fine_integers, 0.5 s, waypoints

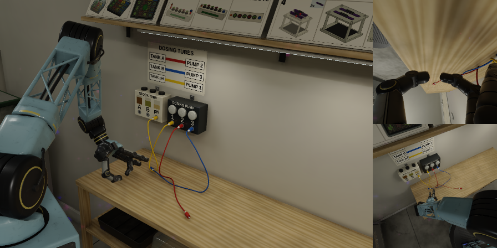R 552 415 877, 26 -56 -78, 95 30 10, 21, tips 0 -24 158, 30 123 159, 0 21 161, -30 125 157. Base. Camera -17 -726 1632, 57 73 -37, 80 -60 5
55160,41487,87718,15234,20040,-4053,2136,0,-2371,15821,3034,12279,15877,0,2096,16059,-3034,12460,15713,0,0,0

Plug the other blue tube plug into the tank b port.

60756,50890,86825,15089,20162,-3878,2135,0,-2360,15827,3034,12526,15636,0,2106,16051,-3034,12519,15664,9,3,2
